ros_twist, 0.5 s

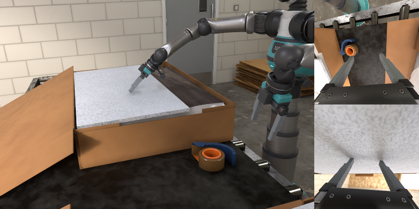R 626 -413 223, 65 -21 -73, 34 94 3, 80. L 370 322 282, 0 -30 -95, 0 95 -30, 80. Camera 866 943 647, -25 -90 -36, -96 28 -4

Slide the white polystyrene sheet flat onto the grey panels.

right_twist: {linear: {x: -0.167, y: -0.058, z: 0.000}, angular: {x: 0.01, y: 0.01, z: 0.00}}
right_gripper: {position: 0.080}
left_twist: {linear: {x: 0.000, y: 0.000, z: 0.000}, angular: {x: 0.00, y: 0.00, z: 0.00}}
left_gripper: {position: 0.080}
